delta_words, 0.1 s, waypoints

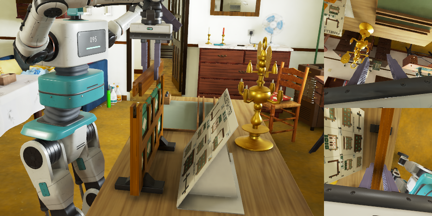R -32 223 1098, 0 100 0, -99 0 15, 25. L 69 91 1528, 73 67 -13, -9 28 96, 55. Base. Camera 546, 1 29 96, 100 -3 0

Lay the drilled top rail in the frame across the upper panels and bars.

R right 2 down 12 tipnear 1 close 25 L right 1 tipaway 0 B500500500
